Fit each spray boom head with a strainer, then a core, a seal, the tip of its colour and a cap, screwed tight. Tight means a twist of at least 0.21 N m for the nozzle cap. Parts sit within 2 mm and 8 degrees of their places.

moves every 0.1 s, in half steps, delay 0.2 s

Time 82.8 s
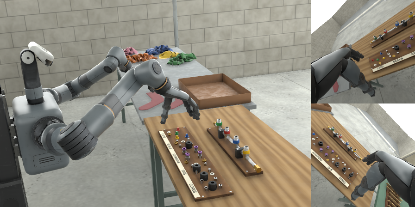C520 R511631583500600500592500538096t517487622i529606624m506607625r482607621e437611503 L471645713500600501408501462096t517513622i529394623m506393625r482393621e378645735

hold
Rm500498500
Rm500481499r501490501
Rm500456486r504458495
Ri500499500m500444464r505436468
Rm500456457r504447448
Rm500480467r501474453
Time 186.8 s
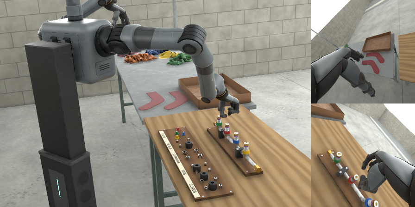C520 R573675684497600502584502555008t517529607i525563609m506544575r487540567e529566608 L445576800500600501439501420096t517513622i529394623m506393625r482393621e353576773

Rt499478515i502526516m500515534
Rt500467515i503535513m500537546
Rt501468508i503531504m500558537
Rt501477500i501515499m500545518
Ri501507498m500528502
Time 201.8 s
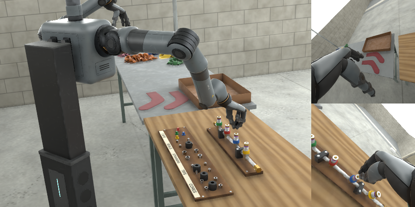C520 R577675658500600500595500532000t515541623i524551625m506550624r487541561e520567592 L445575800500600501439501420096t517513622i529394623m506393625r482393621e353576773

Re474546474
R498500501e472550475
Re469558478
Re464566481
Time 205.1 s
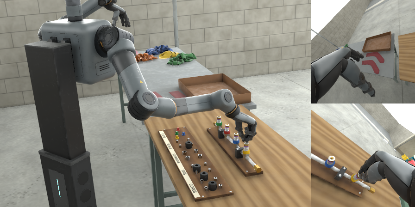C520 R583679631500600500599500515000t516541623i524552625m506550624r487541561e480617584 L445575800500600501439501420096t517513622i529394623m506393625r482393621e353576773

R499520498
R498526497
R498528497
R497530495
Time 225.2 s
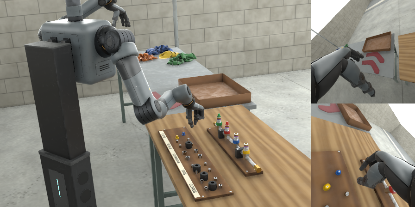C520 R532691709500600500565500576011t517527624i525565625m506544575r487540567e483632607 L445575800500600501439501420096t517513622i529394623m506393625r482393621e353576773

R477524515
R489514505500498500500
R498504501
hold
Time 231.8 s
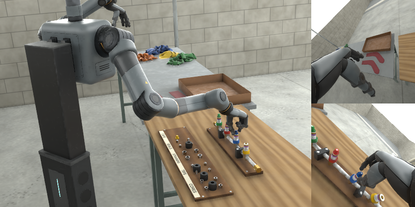C520 R579681657505600506592493539011t517527624i525565625m506543575r487540566e485619588 L445575800500600501439501420096t517513622i529394623m506393625r482393621e353576773

R436498549498484501500
R418516561497480502500e481508500
R411526565497480502500e479512504
R412530567497480502500e478518510
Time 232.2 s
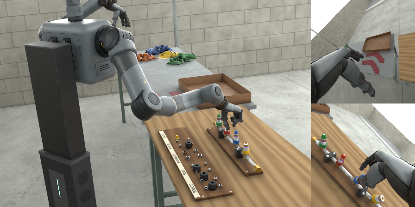C520 R571676662505600506589493545011t517527624i525565625m506543575r487540567e483619586 L445575800500600501439501420096t517513622i529394623m506393625r482393621e353576773

R412532567497480502500e481520515
R412530567498478501500
R413532564498478501500
R411532565497480502500
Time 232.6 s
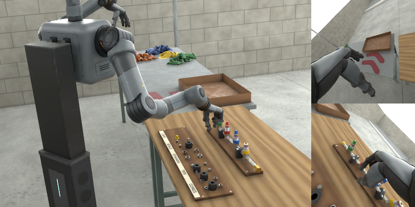C520 R552682677503600503581496558011t517527624i525565625m506543575r487540567e478622589 L445576800500600501439501420096t517513622i529394623m506393625r482393621e353576773

R412530567497480502500
R414530566499480503500
R416532562499480503500
R430530553498482501500
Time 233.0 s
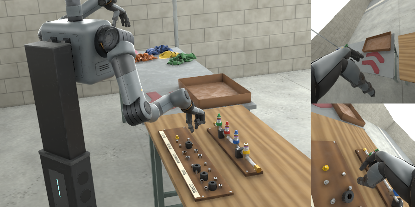C520 R532689691502600501571498571011t517527624i525565625m506543575r487540567e474627594 L445575800500600501439501420096t517513622i529394623m506393625r482393621e353576773

R444528542498486501500
R461526528499490503500
R478522517
R492512505
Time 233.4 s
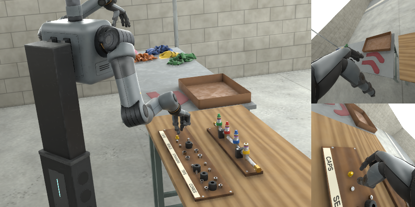C520 R516696703501600500561499579011t517527624i525565625m506543575r487540567e470632600 L445575800500600501439501420096t517513622i529394623m506393625r482393621e353576773

R498502501
hold
hold
hold
R503512501
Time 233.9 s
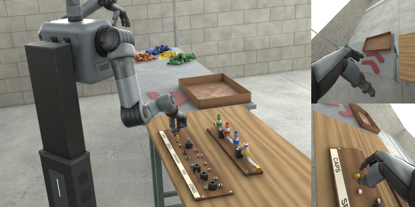C520 R513699705500600500559500581011t517527624i525565625m506543575r487540567e470633602 L445575800500600501439501420096t517513622i529394623m506393625r482393621e353576773

R503524501500498500500t500503500i500497500
R503524501t500506500i500495500
R502520499
R500512500t500505500i500495500
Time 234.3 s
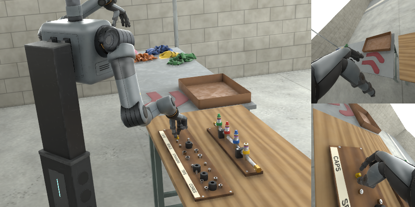C520 R513702705500600500558500581009t517528624i525564625m506543575r487540567e470633603 L445575800500600501439501420096t517513622i529394623m506393625r482393621e353576773

Rt500505500i500495500
Rt500505500i500495500
Rt500502499i500498499
Rt501505498i500494498m500500498r500500499
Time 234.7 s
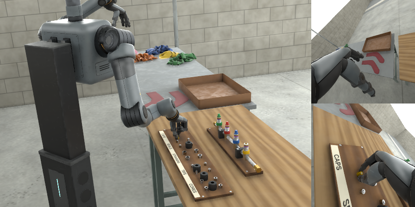C520 R513704706500600500558500581001t517534624i525559625m506543575r487540567e470633604 L445575800500600501439501420096t517513622i529394623m506393625r482393621e353576773

Rt501507497i499493497m500500497r500500497
hold
Rm500500497r500500497
R501496497m500500497r500500497
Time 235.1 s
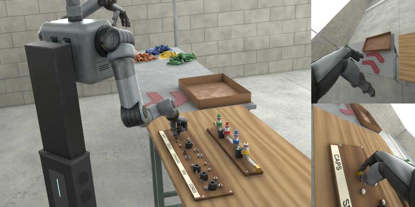C520 R513704706500600500558500581000t516535623i524558625m506544573r487540565e470633604 L445575800500600501439501420096t517513622i529394623m506393625r482393621e353576773

R508478490499504498500m500500497r500500497
R521462477499508498500e511488476
R543460453500514500500t502507499m500500497r500501497e514480462
R566464428500520500500e506476458
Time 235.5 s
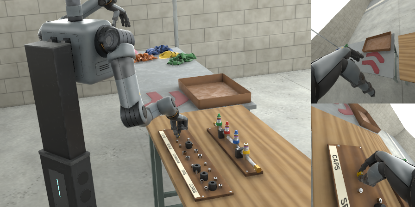C520 R515701704501600500560500580000t516535623i524558625m506544569r487540561e469633603 L445576800500600501439501420096t517513622i529394623m506393625r482393621e353576773

R575468417500524500500
R577472416500524500500i499493498m500501498r500501499
R578474415500524500500
R578474415500526500500
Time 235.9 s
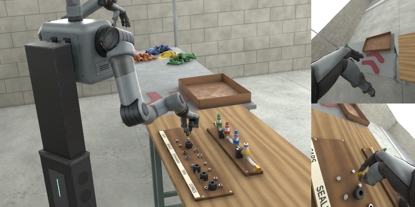C520 R529693688500600500572500570000t516535624i524558625m506544567r487541559e471628594 L445575800500600501439501420096t517513622i529394623m506393625r482393621e353576773

R577474416499526498500
R577474416499526498500
R578476415500526500500
R578476415502524499500e515476478
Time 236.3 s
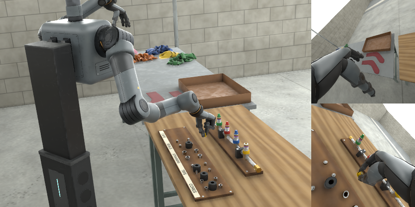C520 R547687670501600500584499554000t516535624i524558625m506545565r487542558e472623587 L445575800500600501439501420096t517513622i529394623m506393625r482393621e353576773

R577474414499524498500e516476480
R577474416499526498500e517482486
R577474416499526498500
R574476420499524498500
